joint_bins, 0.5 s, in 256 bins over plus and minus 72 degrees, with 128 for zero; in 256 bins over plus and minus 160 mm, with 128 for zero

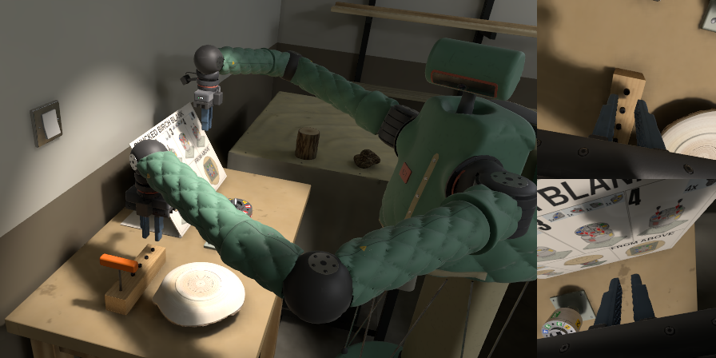R joints 107 62 -93 110 -78 99 -106, 707 -359 241, 0 0 -100, -43 -90 0, 14. L joints 87 26 -82 86 86 -96 -56, 866 34 96, 0 0 -100, -90 43 0, 23. Torso joints 620. Camera 823 977 739, -22 -87 -45, -98 20 10

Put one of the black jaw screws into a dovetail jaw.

128 128 128 128 128 128 128 32 125 128 125 128 126 132 128 53 129
